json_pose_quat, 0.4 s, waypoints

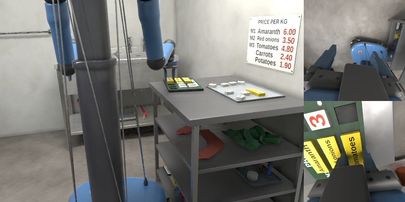R 500 -320 859, 0 0 -100, -11 99 0, 41. L 450 293 883, 0 0 -100, 0 -100 0, 94. Base. Camera -1142 -297 1216, 95 6 -30, 5 -100 -3
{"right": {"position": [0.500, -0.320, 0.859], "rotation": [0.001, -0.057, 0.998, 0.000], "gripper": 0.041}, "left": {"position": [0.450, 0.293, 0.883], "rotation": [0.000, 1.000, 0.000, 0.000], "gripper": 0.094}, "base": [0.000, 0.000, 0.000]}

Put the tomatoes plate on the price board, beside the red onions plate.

{"right": {"position": [0.500, -0.320, 0.852], "gripper": 0.051}}
